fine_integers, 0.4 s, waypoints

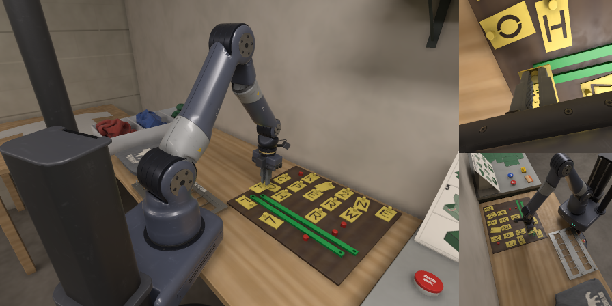R 469 -124 80, -1 0 -100, -38 -92 1, 11. Base. Camera -352 -372 625, 80 40 -45, 44 -90 -1
46889,-12440,7979,30753,-6135,-90,1089,0,0,0

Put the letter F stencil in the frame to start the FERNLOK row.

46491,2541,8047,30803,-6286,-84,636,-7,5,1
